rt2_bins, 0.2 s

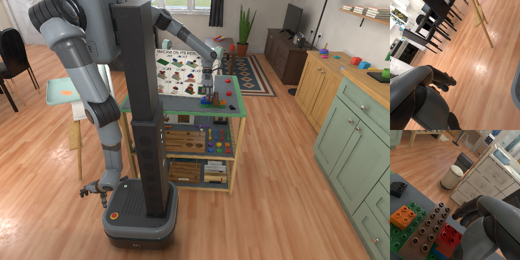R -415 -364 871, 0 -1 -100, -3 100 -1, 81, tips 17 -2 124, 28 96 125, 6 95 125, -13 41 65. L 111 261 616, 20 14 -97, -85 52 -9, 96, tips 17 13 122, 29 -106 123, 6 -107 125, -18 -107 121. Base. Camera -375 911 1520, 3 -81 -59, -100 -5 2

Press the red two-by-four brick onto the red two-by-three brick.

0 128 128 128 128 128 128 15 128 127 128 128 128 128 128 128 128 128 127 129 128 128 128 128 128 128 0 128 128 128 128 128 128 128 128 128 128 128 128 128 128 128
